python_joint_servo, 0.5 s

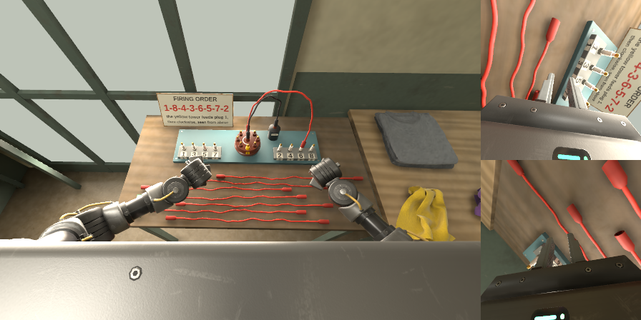R joints 6 28 -34 99 8 -80 -30, 475 -328 68, 37 -30 -88, -76 45 -47, 27. L joints 21 23 -63 96 14 -79 -30, 501 169 75, 51 16 -85, 84 14 53, 27. Torso joints 919. Base. Head 0 60. Camera 117 0 818, 50 0 -87, 0 -100 0
right.servo_j([0.100, 0.482, -0.594, 1.729, 0.146, -1.394, -0.517])
right.gripper.move(0.027)
left.servo_j([0.366, 0.402, -1.102, 1.669, 0.237, -1.370, -0.518])
left.gripper.move(0.027)
torso.move(0.919)
base.move(0.000, 0.000, 0.000)
head.move(-0.001, 1.048)

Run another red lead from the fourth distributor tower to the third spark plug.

right.servo_j([0.198, 0.430, -0.605, 1.605, -0.009, -1.640, -0.689])
left.servo_j([0.337, 0.295, -0.883, 1.541, 0.067, -1.617, -0.709])
base.move(0.000, 0.000, -0.001)
